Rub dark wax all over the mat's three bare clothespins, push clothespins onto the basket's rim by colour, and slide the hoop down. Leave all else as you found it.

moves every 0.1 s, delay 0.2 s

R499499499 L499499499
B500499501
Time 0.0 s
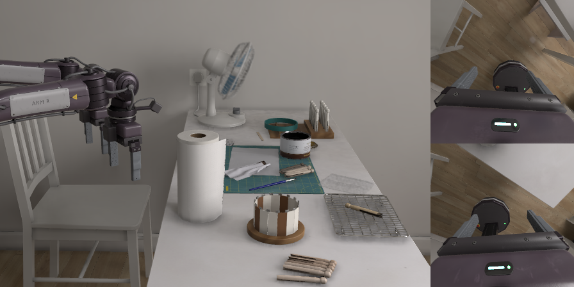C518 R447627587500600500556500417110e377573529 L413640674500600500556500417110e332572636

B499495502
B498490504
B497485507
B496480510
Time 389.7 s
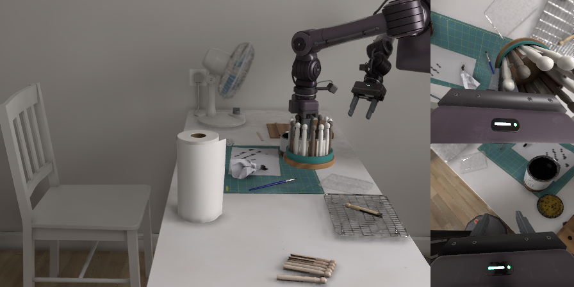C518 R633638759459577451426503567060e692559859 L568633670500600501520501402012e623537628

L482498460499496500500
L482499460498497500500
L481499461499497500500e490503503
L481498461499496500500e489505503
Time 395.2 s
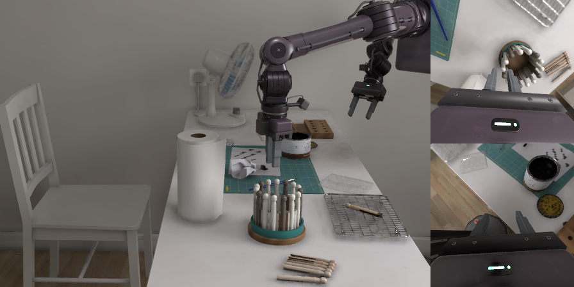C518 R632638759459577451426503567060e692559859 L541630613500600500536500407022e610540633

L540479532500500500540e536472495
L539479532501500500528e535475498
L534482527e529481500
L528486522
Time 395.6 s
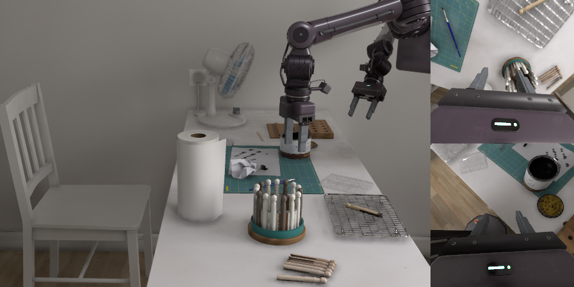C518 R633638759459577451426503567060e692559859 L558622625499600499536500407063e628527628

L519490515
L510494508
L505498503
hold
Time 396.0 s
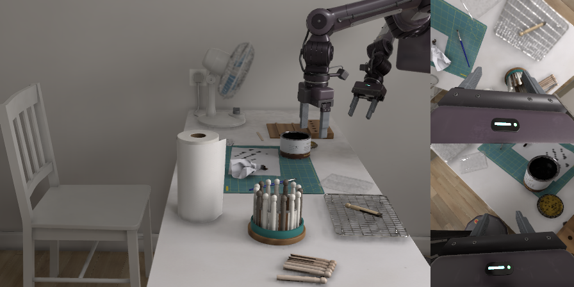C518 R633638759459576451426503567060e692559859 L570616635499600500536500407090e640521628

hold
hold
hold
hold
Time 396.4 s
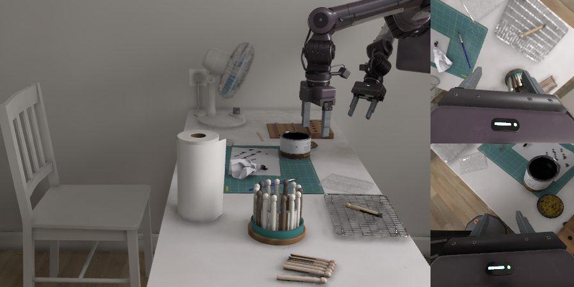C518 R633638759459577451426503567060e692559859 L571615636500600500536501407090e641521628

L501499500
hold
hold
hold
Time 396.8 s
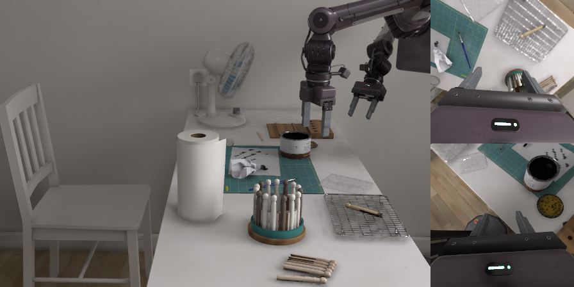C518 R633638759459577451426503567060e692559859 L571615636500600501536501407090e641521628

hold
hold
hold
hold
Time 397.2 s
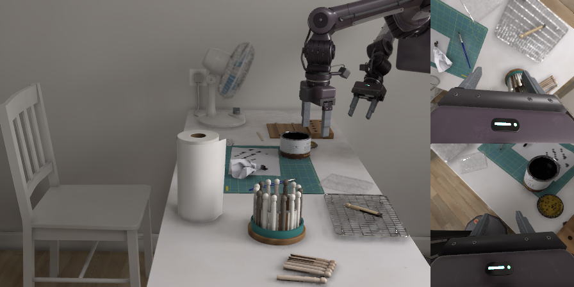C518 R633638759459577451426503567060e692559859 L571615636500600501536501407090e641521628

done
